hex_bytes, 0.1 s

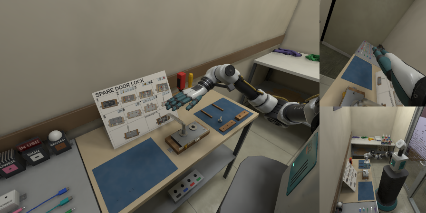R 102 438 509, -35 88 -32, -76 -46 -45, 30, tips 56 104 74, 27 144 97, 5 153 102, -17 144 98, -39 120 88. Base. Camera 1452, -2 61 79, 100 3 0

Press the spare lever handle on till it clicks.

7FF77690E800800800B1A800800800800800800800800800800800800800800800800800800
